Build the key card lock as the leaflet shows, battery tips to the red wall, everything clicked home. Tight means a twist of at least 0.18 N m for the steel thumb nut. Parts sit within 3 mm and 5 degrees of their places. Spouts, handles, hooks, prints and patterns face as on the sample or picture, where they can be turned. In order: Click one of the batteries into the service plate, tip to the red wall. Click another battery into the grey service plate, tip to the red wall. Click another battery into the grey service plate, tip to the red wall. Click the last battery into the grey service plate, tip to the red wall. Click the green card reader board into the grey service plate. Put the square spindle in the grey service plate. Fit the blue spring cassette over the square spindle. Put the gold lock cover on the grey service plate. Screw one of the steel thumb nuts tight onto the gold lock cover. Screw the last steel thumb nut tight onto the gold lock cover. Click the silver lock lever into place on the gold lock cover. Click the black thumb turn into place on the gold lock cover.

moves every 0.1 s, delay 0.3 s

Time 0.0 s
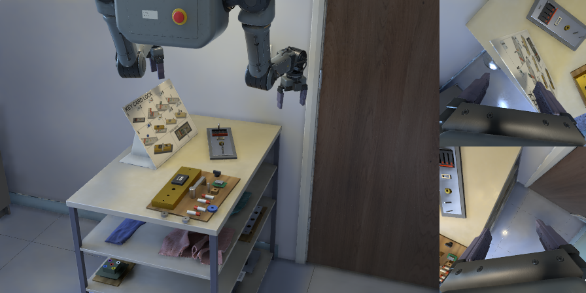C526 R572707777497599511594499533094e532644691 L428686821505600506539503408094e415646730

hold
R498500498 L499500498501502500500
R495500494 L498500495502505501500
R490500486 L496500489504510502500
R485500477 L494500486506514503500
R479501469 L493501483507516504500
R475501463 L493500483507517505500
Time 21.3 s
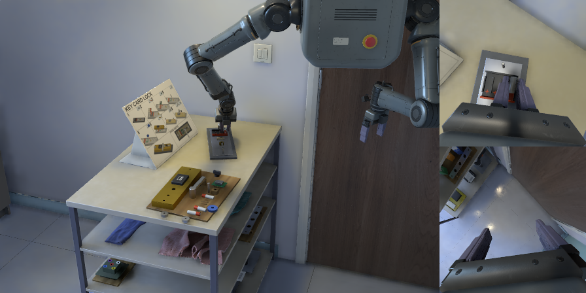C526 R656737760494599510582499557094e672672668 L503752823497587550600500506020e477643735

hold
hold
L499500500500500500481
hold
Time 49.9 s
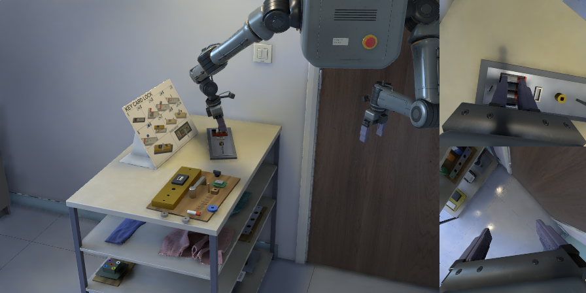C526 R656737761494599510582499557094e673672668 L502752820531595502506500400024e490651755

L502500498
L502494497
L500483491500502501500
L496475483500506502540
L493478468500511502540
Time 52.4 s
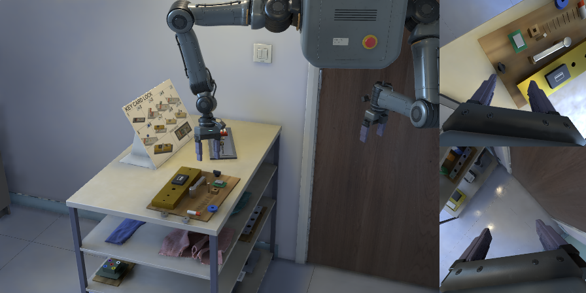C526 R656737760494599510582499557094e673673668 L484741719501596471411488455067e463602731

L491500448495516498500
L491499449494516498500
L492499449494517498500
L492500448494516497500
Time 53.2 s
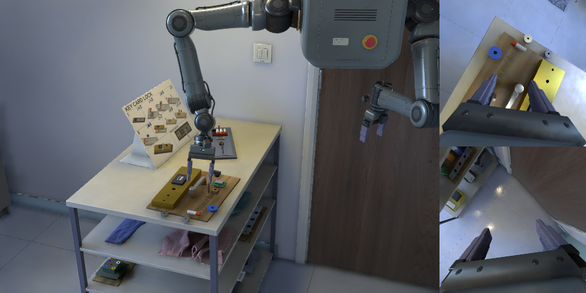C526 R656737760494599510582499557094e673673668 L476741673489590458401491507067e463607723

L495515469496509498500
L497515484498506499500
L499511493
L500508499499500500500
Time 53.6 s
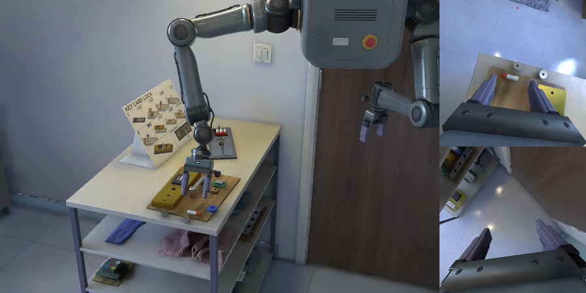C526 R656737760494599510582499557094e673672668 L473744652483586452405498530067e464615713

L500505501
L500502501500500500500
hold
hold
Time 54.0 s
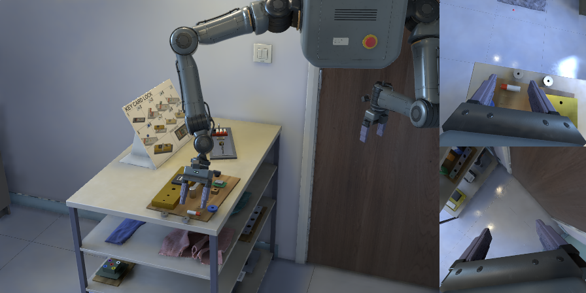C526 R656737760494599510582499557094e672672668 L472749647481585451406499535067e466620708

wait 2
L500503500
L500507499
L500511499500500499500
L501513500
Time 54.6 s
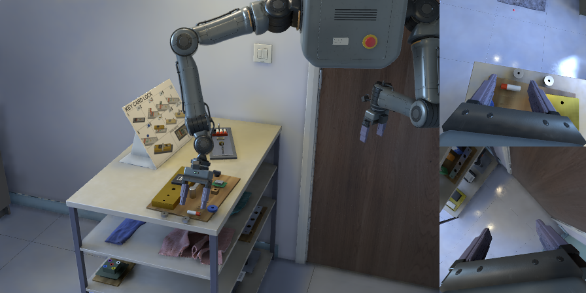C526 R656737760494599510582499557094e672672668 L472749647481585451406499535067e466620708

L500512500
L500509500
L500504500
hold
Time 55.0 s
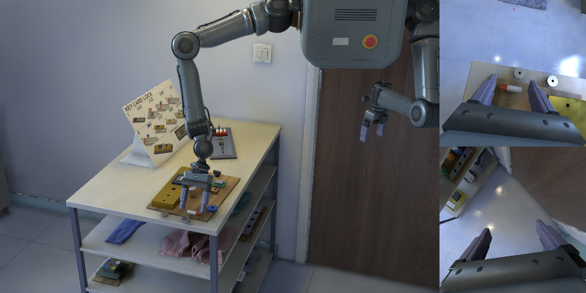C526 R656737760494599510582499557094e672672668 L472754647482585451406500535067e467624706

hold
L500500500500501500478
hold
hold
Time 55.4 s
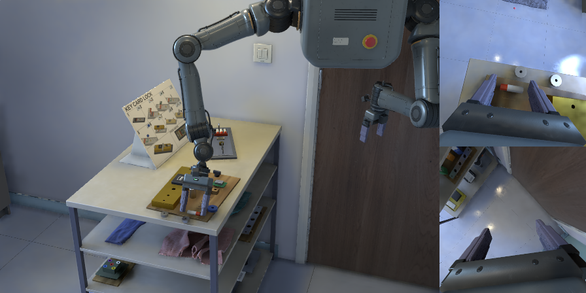C526 R656737760494599510582499557094e672672668 L472756647482585451406500535067e468625705

hold
hold
hold
hold
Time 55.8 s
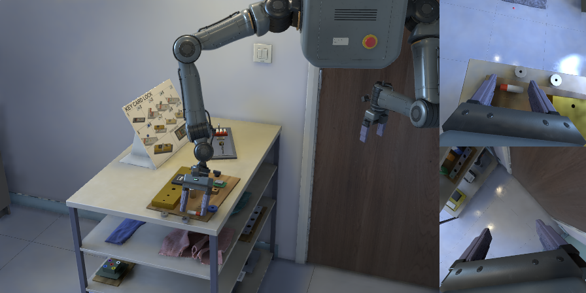C526 R656737760494599510582499557094e672672668 L472756647482585451407500536059e468625705

hold
L500500500500500500497
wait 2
L500494500
L500488501
L500479507500501500500
L501473516501503500500
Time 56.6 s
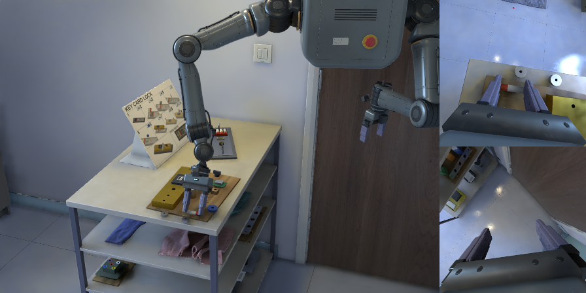C526 R656737760494599510582499557094e672672668 L472756647482585451407500536048e468625705

L502474530502505499500
L504479541501507498500
L504487549501509499500
L504493551502510499500
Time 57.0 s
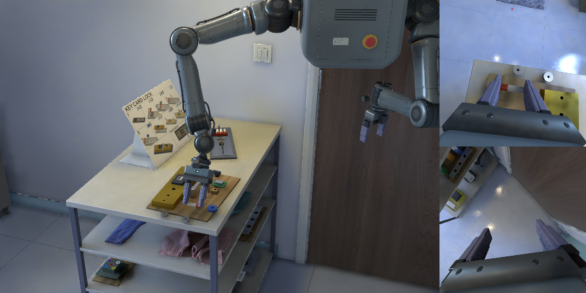C526 R656737760494599510582499557094e672672668 L472748651480586452407500538048e465618710

L505498552502510499500
L504500552502510499500
L504501552501510499500
L504500552501510499500
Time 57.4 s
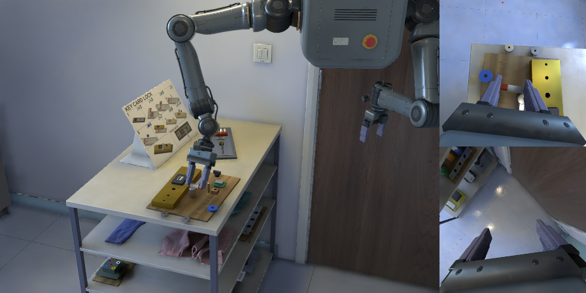C526 R656737760494599510582499557094e672672668 L474741671476587457413501549048e463610721

L505500552501510499500
L504501552501510500500
L504501552501510500500
L504501552501510500500
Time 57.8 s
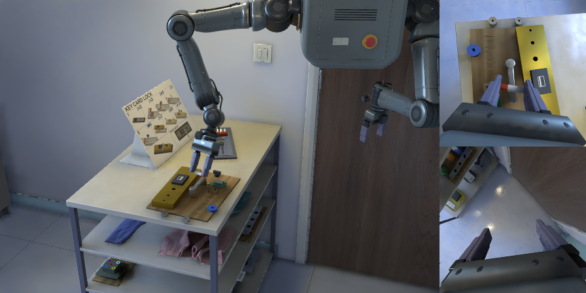C526 R656737760494599510582499557094e672672668 L476741694472589463422501562048e463609725

L504500552501510500500
L505500552501510501500
L505500552500510501500
L505501552500510501500
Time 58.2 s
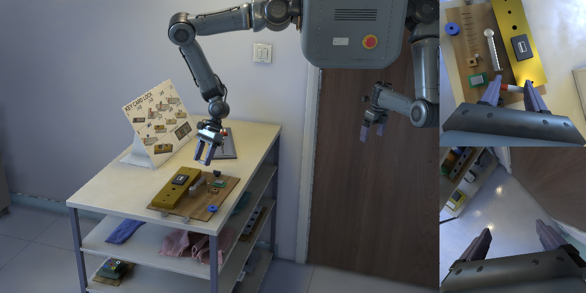C526 R656737760494599510582499557094e672672668 L478741717467589469433500574048e464613725

L504501552500510501500
L504500551500510501500
L504500552500510501500
L505500552500510501500e514524523
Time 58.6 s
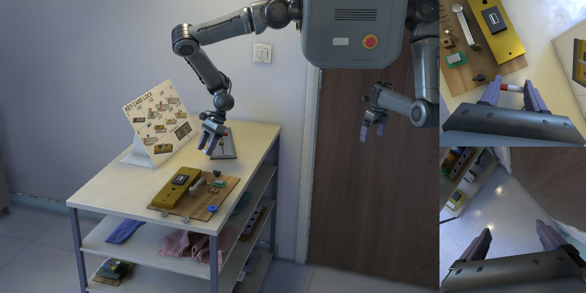C526 R656737760494599510582499557094e673672668 L480741743461589476446499584048e468628727

L505500552500510502500e513516532
L504500552500510502500e514510536
L504499552500510502500e515507537
L505499552500510502500e516504538
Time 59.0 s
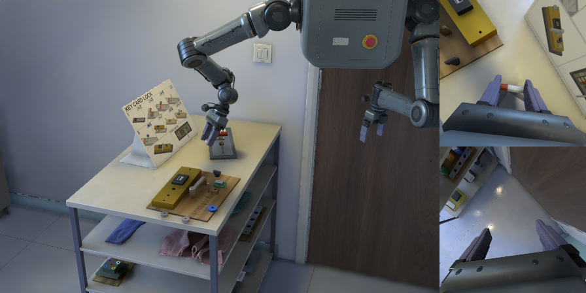C526 R656737760494599510582499557094e673672668 L482741763458589481458499591048e472636732

L505500553499510502500e517503538
L504501553499510502500e520505534
L504503552500510503500e522508529
L504507549500509503500
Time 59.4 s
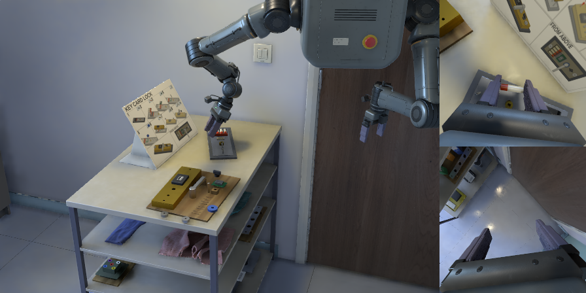C526 R656737760494599510582499557094e673672668 L485741786452587488473499596048e479640749

L504512542499508502500
L503516532499506501500
L502516518500503501500
L501513506
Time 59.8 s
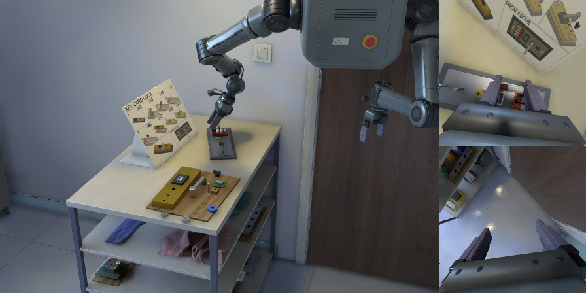C526 R656737760494599510582499557094e673672668 L486742810448585494487499599048e489643763

L500509500
L500505499
L500502499
hold
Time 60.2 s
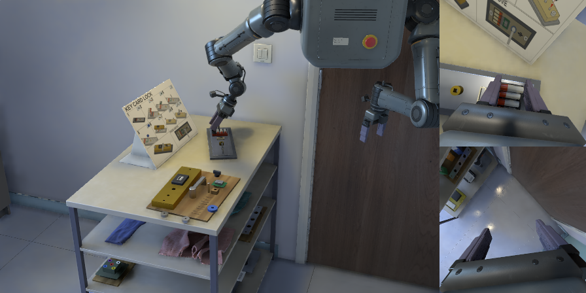C526 R656737760494599510582499557094e673672668 L487749819446584496493500600048e496646768

hold
hold
hold
L500503500500501500500
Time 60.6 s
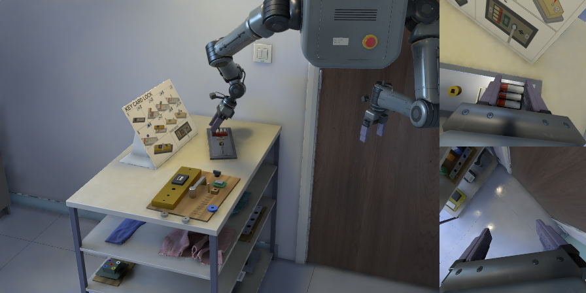C526 R656737760494599510582499557094e672672668 L487750819446584496493500600048e496647768

L500505501500502500500
L500505500
L500504500500500500507
hold
hold
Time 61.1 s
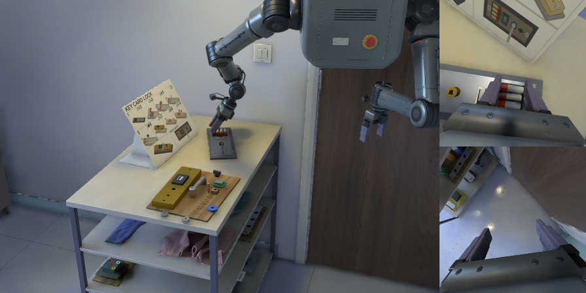C526 R656737760494599510582499557094e672672668 L487752819446584497494500600048e497647768

hold
hold
L500497500
L500495500
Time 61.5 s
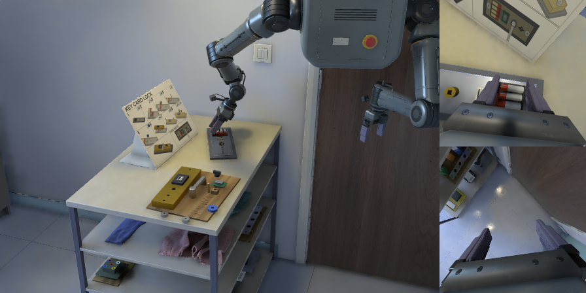C526 R656737760494599510582499557094e672672668 L487752819446584497494500600055e497647768

L499493501
L500494501
L500496500
hold
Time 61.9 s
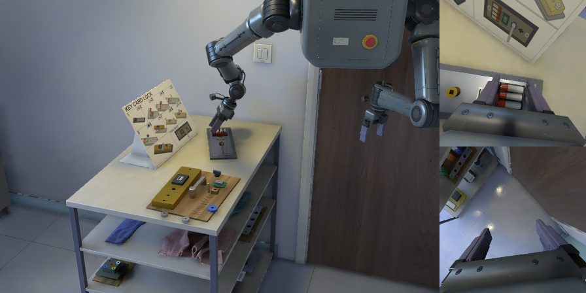C526 R656737760494599510582499557094e672672668 L487751819446584497494500600055e496647768

hold
L500501500500500500469
hold
hold
hold
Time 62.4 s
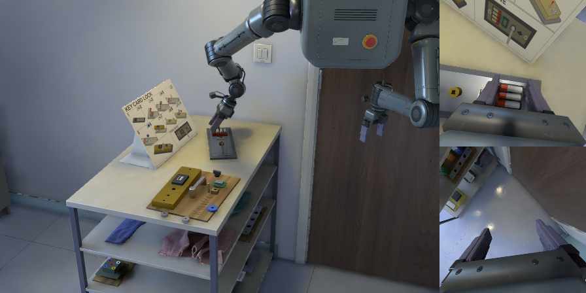C526 R656737760494599510582499557094e672672668 L487749819446584497494500600055e496646768

hold
hold
hold
L501502500
